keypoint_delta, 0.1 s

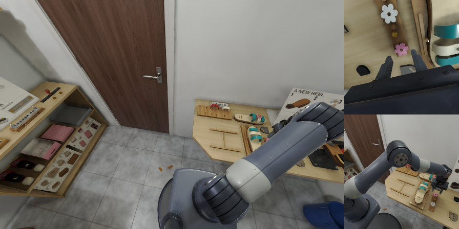R 673 693 345, 0 100 0, -98 0 20, 47. Base. Camera 760, 0 79 61, 100 0 0

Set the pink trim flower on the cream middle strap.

R500504500 B500500500
